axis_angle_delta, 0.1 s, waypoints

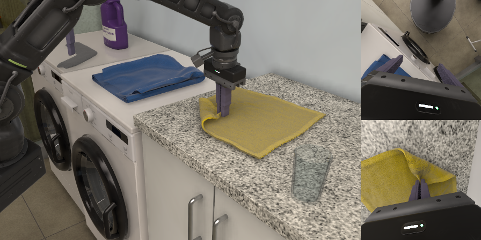R 437 -604 921, 12 1 -99, 53 85 7, 4. L 460 -50 1042, 0 0 -100, 0 100 0, 110. Camera -458 -797 1361, 84 30 -46, 33 -94 -1

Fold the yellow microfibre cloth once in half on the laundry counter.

right position: 0.0 0.1 0.2; rotation: 0.00 0.10 0.99 0.5; gripper: 0.0
left position: 0.0 0.0 0.0; rotation: -0.67 -0.74 -0.02 0.1
